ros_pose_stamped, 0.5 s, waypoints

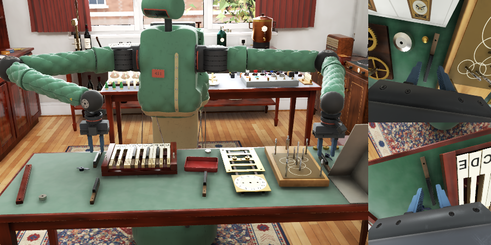R 623 -228 853, 0 0 -100, -14 99 0, 32. L 596 697 853, 0 0 -100, 5 -100 0, 40. Base. Camera 2026 288 1490, -93 -10 -34, -10 99 -1
right_pose: {position: {x: 0.6228, y: -0.2282, z: 0.8527}, orientation: {x: 0.069, y: -0.998, z: 0.000, w: 0.000}}
right_gripper: {position: 0.0321}
left_pose: {position: {x: 0.5965, y: 0.6972, z: 0.8532}, orientation: {x: -1.000, y: -0.027, z: 0.000, w: 0.001}}
left_gripper: {position: 0.0399}
base: {forward: 0.0000, left: 0.0000, turn_left: 0.000}

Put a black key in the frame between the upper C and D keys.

right_pose: {position: {x: 0.6238, y: -0.2291, z: 0.8235}, orientation: {x: 0.069, y: -0.998, z: 0.000, w: 0.000}}
right_gripper: {position: 0.0221}
left_pose: {position: {x: 0.5965, y: 0.6971, z: 0.8531}, orientation: {x: -1.000, y: -0.028, z: 0.000, w: 0.001}}
